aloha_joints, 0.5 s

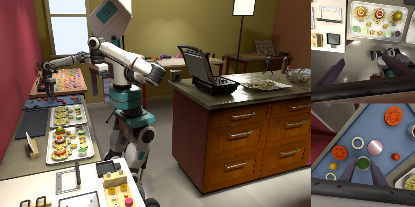R joints 85 84 -91 91 -91 85 -14, 401 -533 41, 0 0 -100, -36 93 0, 46. L joints 127 72 -91 115 -63 115 -131, 330 339 277, 0 0 -100, 0 -100 0, 128. Torso joints 367. Base. Camera 749 1414 648, -54 -77 -34, -82 57 0
[2.215, 1.260, -1.588, 2.013, -1.107, 2.010, -2.284, 1.00, 1.491, 1.467, -1.583, 1.584, -1.583, 1.480, -0.251, 0.36, 0.367, 0.000, 0.000, 0.000]

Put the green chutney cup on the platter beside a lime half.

[2.215, 1.260, -1.588, 2.012, -1.107, 2.011, -2.284, 1.00, 1.535, 1.437, -1.502, 1.852, -1.568, 1.607, 0.046, 0.34, 0.367, 0.000, 0.000, 0.000]
